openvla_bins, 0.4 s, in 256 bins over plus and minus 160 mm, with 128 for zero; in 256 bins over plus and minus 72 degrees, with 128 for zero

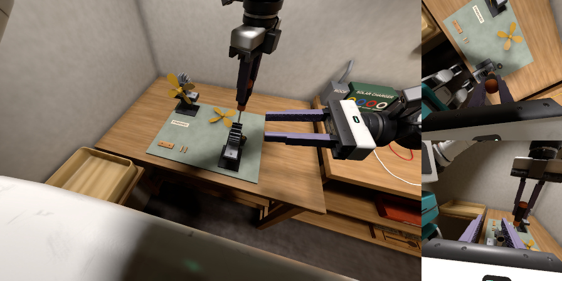R 141 -34 353, -94 -6 33, 25 -78 58, 56. L 95 -132 424, 1 60 80, 61 -64 47, 28. Base. Head 15 53. Camera 555, 0 -60 -80

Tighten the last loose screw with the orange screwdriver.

128 128 128 128 128 128 112 127 132 135 128 128 128 38 128 128 128 128 128
